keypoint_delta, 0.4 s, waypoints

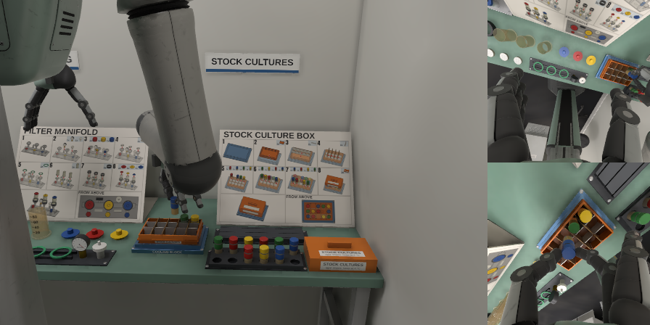R -187 404 907, -1 100 -1, 70 0 -72, 17, tips 0 -18 144, 23 87 141, 0 16 146, -23 83 143. L -464 196 901, 0 100 0, 98 0 19, 126, tips 0 76 145, 23 -74 147, 0 -74 147, -23 -74 147. Base. Camera 529, 0 32 95, 100 -1 0

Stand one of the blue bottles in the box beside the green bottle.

R494514506511500488490500510t500509497i500501499m500488495r500497501 L500500499 B500500500
